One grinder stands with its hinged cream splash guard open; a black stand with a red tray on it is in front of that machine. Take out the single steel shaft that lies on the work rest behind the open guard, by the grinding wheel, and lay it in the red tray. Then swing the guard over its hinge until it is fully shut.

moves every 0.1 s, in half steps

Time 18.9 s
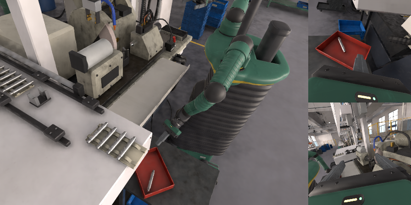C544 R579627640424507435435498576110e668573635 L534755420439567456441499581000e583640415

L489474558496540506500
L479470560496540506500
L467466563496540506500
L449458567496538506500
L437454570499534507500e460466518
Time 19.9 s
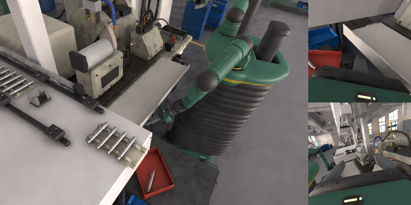C544 R579627640424507435435498576110e668573635 L516741445421560485481500598000e572630420

hold
hold
L502478499
L501454497
L497434499501502497500
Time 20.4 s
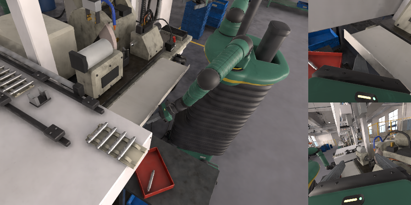C544 R579627640424507435435498576110e668573635 L516735444422561485481500598000e572626418

L493422503501504497500
L482398508500506500500e493398503
L473388512499508498500
L460384518499508498500
L449386523502506499500
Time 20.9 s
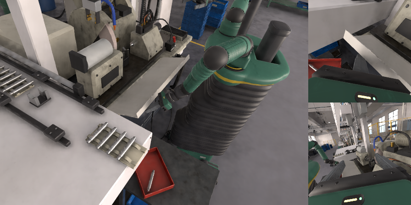C544 R579626639424507435435498576110e668573635 L512712447425565490488501599000e572600420

L438392528502506499500
L431398531500506500500
L422408535500506500500
L416418538501506497500e494424564
L411428540501508497500e490438566
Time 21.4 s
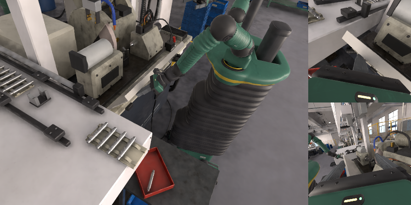C544 R580626640424507435435497576110e668573635 L497690456427569495494500600000e572576432

L407438542501508497500
L402448544500506500500
L402458546500506500500
L408470544500506500500
L415480540500506500500
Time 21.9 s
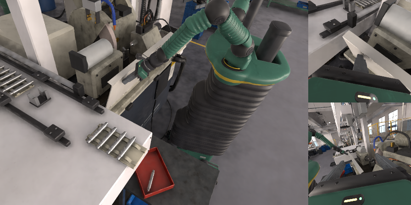C544 R580626640424507435435497576110e668573635 L477680467430572499500501600000e567568448

L427486533500504500500
L440492527501504502500
L453494521
L463496515
L474498510
